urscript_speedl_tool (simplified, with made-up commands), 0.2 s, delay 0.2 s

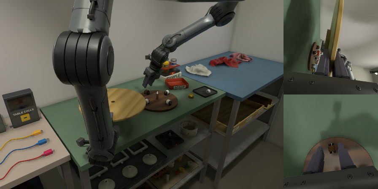R 37 485 1089, -30 92 27, 74 4 68, 36. L -128 453 684, -2 0 100, -1 -100 0, 14. Base. Camera 569, 0 45 89, 100 -1 0

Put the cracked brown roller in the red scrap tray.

right: speedl(in_tool([-0.035, 0.002, 0.076, 0.01, 0.02, -0.01]), a=5)
right: rq_move(157)
left: speedl(in_tool([0.000, 0.000, 0.000, 0.00, 0.00, 0.00]), a=5)
left: rq_move(255)
set_base([0.000, 0.000, 0.00])
